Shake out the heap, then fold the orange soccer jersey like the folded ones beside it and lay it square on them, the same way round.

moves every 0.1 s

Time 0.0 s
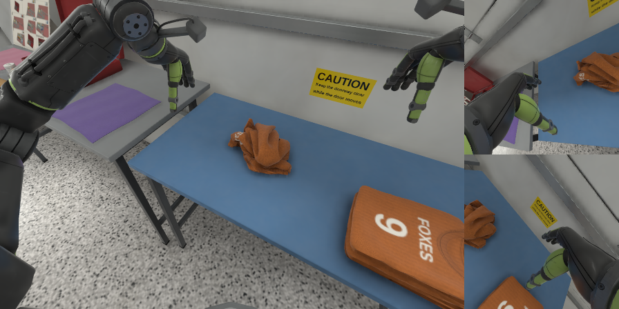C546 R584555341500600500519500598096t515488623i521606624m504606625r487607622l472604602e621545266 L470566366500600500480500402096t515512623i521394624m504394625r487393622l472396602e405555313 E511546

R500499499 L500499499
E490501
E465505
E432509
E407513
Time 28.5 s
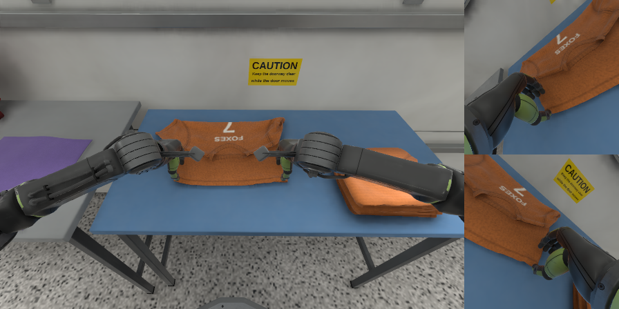C547 R537617345500600505501495600038t515520624i521574625m504574625r487574622l472576609e608574289 L462617345501600506500506400039t515480624i521426625m504426625r488426622l473425610e392585285 E500547

hold
L500498500
hold
L500499500
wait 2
R500504499 L500503499
R500508499 L500508498500500501500
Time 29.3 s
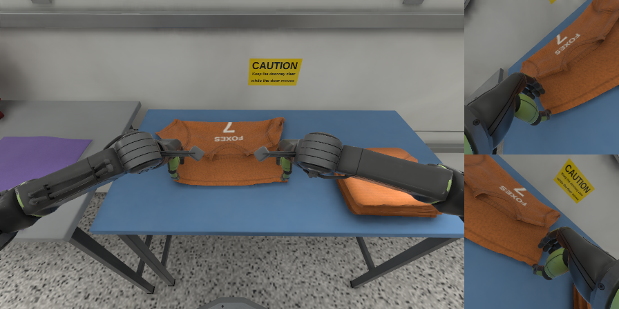C547 R537617345500600505501495600038t515520624i521574625m504574625r487574622l472576609e608575289 L462617346501600506499506400039t515480624i521426625m504426625r488426622l473425610e393585285 E500547

R500510499 L500510497
R500509499500500501500 L500510497
R500509499 L499510498e498501498
R500509499 L499509498
R500505499 L500505499
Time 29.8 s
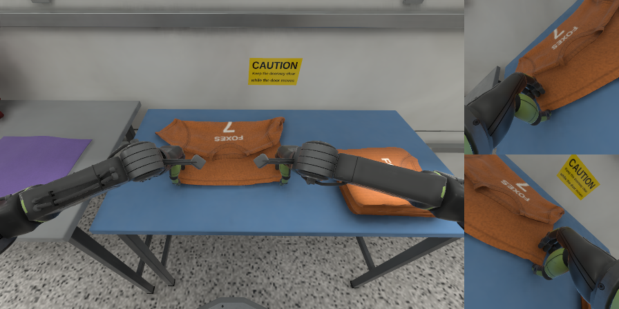C547 R537623345499600505501495600038t515520624i521574625m504574625r487574622l472576609e608577288 L462623345500600506499506400039t515480624i521426625m504426625r488426622l473425610e392586284 E500547

R500501499
L500500499
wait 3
R500499500 Lt500499500
R500499501
L500500499
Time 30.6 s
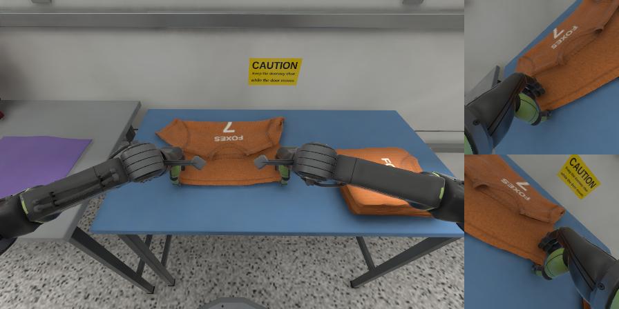C547 R537623345499600505501495600038t515520624i521574625m504574625r487574622l472576609e608577288 L462623345500600505499505400039t515480624i521426625m504426625r488426622l473425610e392586284 E500547

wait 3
R500501499 L500501499
R500502499 L500502499
R500503499
hold
R500504499 L500503500
Lt501500500
hold
hold
Rt500504500i500496500m500495500r500495500l501495500 Lt500496500i500504500m500504500r500505500l500504500
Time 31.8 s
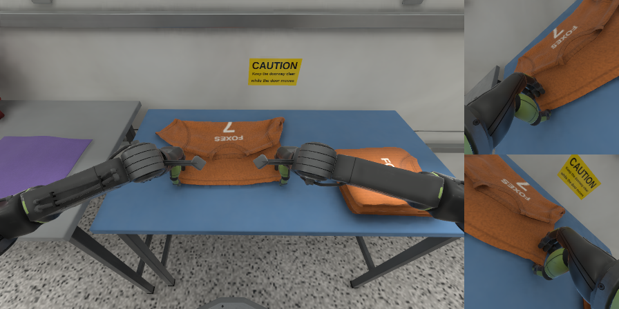C547 R537623345499600505501495600038t515520624i521574625m504574625r487574622l472576609e608578289 L462623345500600505499505400038t515479624i521426625m504426625r488426622l473425610e392586285 E500547

hold
R500503500i500496500r500495500 Li500504500m500504500r500505500l500504500
Rt500504500i500496500m500495500r500495500l500495500 Lt500495500i500504500m500504500r500505500l500504500
R501503500t501505500i500496500r500495500 Li500504500m500504500r500505500l500505500
Rt501500500i500496500m500495500r500495500l500495500 Lt501500500i500504500m500504500r500505500l500505500
